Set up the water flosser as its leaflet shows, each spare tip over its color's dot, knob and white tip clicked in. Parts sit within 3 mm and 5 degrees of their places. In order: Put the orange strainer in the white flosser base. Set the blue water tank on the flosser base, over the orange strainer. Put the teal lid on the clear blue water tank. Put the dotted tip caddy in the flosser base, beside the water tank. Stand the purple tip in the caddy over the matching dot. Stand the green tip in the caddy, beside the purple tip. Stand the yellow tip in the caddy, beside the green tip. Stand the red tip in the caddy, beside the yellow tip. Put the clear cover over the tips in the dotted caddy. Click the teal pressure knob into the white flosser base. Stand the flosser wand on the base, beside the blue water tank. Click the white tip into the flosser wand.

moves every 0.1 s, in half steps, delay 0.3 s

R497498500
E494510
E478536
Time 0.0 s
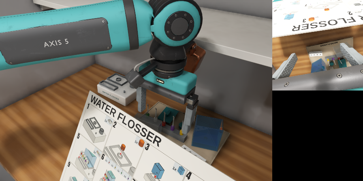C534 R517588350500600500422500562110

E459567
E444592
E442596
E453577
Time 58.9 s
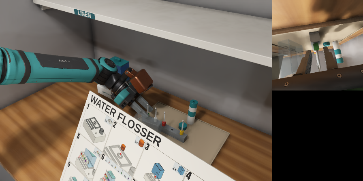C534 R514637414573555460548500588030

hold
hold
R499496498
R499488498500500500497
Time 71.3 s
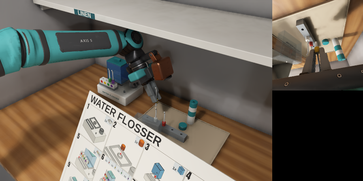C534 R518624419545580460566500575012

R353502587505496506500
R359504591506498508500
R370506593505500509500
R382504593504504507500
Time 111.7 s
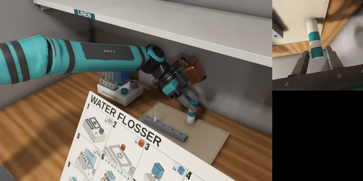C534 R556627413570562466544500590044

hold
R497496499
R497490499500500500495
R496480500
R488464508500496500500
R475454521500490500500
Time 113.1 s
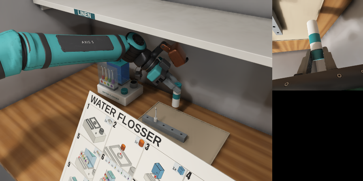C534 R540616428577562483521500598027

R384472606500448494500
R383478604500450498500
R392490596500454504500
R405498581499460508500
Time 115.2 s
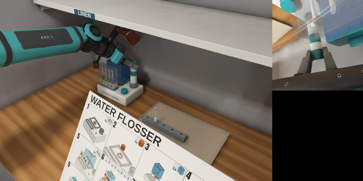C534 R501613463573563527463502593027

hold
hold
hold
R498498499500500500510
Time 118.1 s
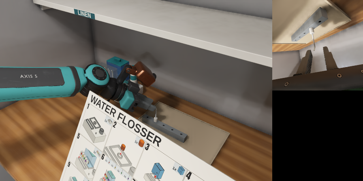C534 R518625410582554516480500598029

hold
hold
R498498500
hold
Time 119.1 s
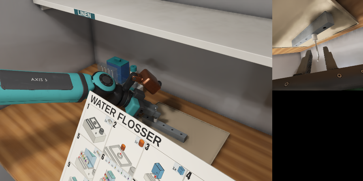C534 R521631409583554515482500598029

R498526500
hold
R498506500500500500478
hold
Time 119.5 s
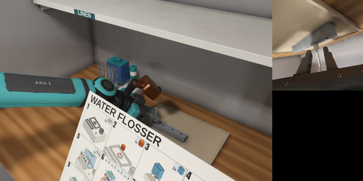C534 R522637409582555515482500598029

hold
hold
R498496498
hold
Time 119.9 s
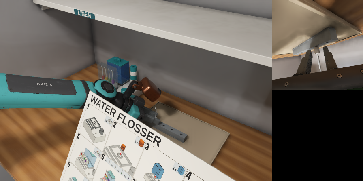C534 R522639410582555515482500598029

hold
hold
R498496500
R498488500
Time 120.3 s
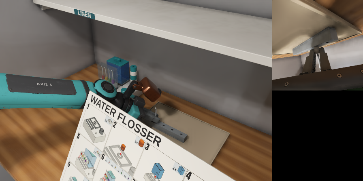C534 R522639409582555515482500598011

R498478500
R498464500
R498456500
R494446509
R487438524500500498500
R478430555501498496500
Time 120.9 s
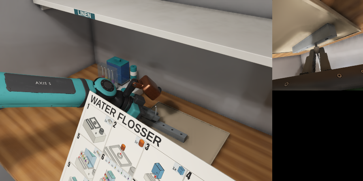C534 R522636409582555515482500598011

R467426581501498494500
R458420606502498490500
R451418617502498488500
R448416624505498487500
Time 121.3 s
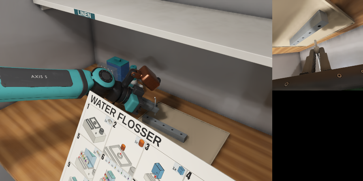C534 R520628413582555515482500598011

R447416626505498487500
R446420630
R446430630
R451452623499498504500
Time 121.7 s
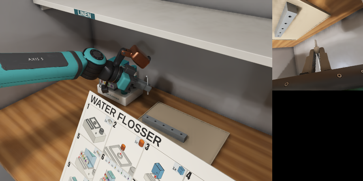C534 R513615430585550516481500598011

R456472608498498512500
R468492581497498516500
R477502554497500516500
R486506530
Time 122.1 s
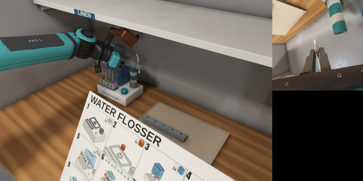C534 R505604451587547517481500598011

hold
hold
hold
hold
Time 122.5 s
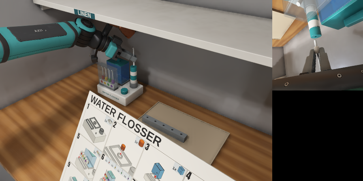C534 R501604462583554516480500598011

hold
hold
R500498498
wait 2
R501500496
R501502496500498502500
R500506498
R500510498
R498516498
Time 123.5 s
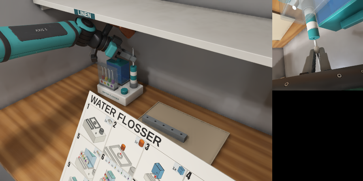C534 R501604462582554516480500598011

R498522498
hold
hold
hold
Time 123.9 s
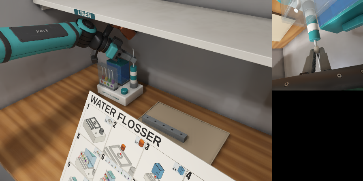C534 R501606462582555517479500598011

hold
hold
R500510498
R498520498
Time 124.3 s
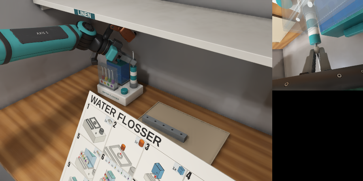C534 R501608462582555517479500598011

R498524498
R498524498
R500526498
R500522498
hold
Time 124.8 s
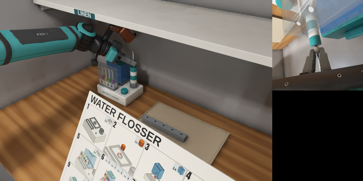C534 R501609462582554517479500598011

hold
R502510498
R502504498
R502496500
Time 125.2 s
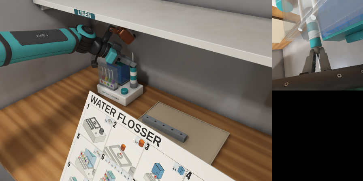C534 R501610462583553518479500598012

R502492498
R500490498
hold
hold
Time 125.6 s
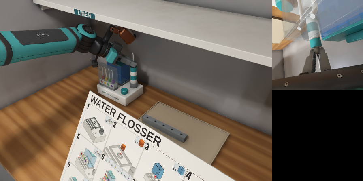C534 R501610462582555517479500598011

hold
hold
R498500498
R498504498500500500510
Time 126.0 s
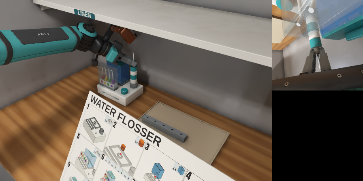C534 R501609462582555517479500598011

R498504498500500500508
hold
hold
R500496500
R500480500
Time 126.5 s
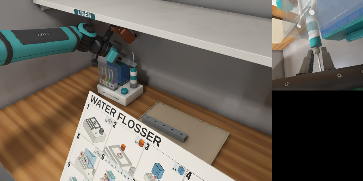C534 R501610462582555517479500598021

R496466497
R482466490502498498500
R466478478503496496500
R463490464501494494500
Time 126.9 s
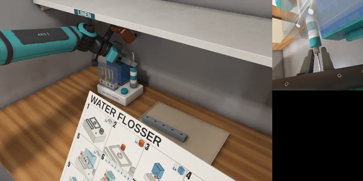C534 R501609462582555517479500598019

R468492450502496490500
R481490438503500488500
R490488428503504488521
R498488411503508486500
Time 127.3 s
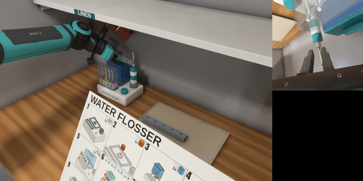C534 R497606459582553519477500597019

R502488392504510484540
R506490378503514484539
R507494375503516484500
R508500392502514488500
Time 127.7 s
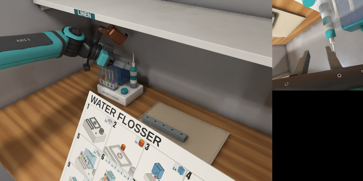C534 R495604448586547518479500598051

R506508416501512492500
R503508448
R501504474
hold
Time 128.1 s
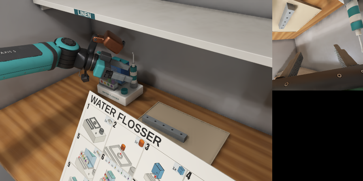C534 R497604429591540513487499599080

hold
hold
hold
hold
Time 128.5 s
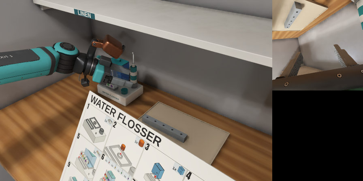C534 R497605425591539510489499599080

hold
hold
hold
hold
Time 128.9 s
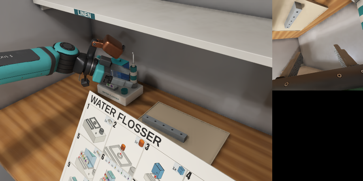C534 R497605425591539510489500599080

hold
hold
hold
hold
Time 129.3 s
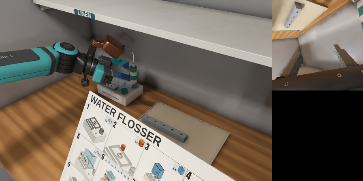C534 R497605425591539510489500599080

done
